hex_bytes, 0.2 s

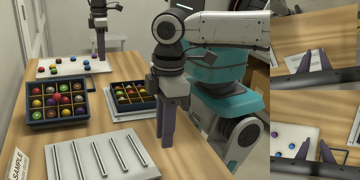R -141 400 1124, 0 100 -1, 23 -1 -97, 37. L 68 388 532, 0 100 0, 22 0 -97, 28. Base. Camera 475, 0 45 90, 100 0 0

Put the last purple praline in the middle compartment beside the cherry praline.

7C25A6801800800800B56800800800800800800C83800800800
